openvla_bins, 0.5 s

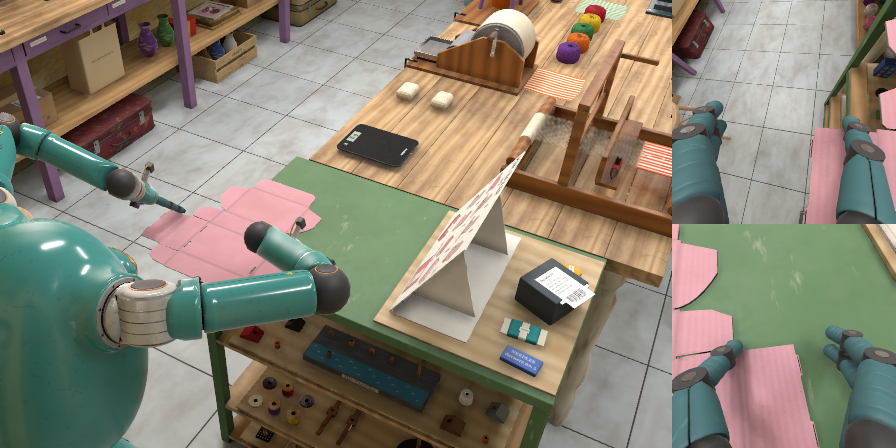R -59 91 1755, 47 26 84, 79 29 -54, 92, tips 0 -56 146, 12 53 147, -12 53 147. L -498 -65 1934, 13 15 98, 92 35 -17, 126, tips 0 75 146, 12 -74 147, -12 -74 147. Base. Camera 2057, 2 -77 -63

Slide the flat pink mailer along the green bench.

126 133 124 126 128 128 185 128 130 128 128 128 128 128 128 128 127 132 124 128 128 128 255 128 128 128 128 128 128 128 128 128 128 128 128
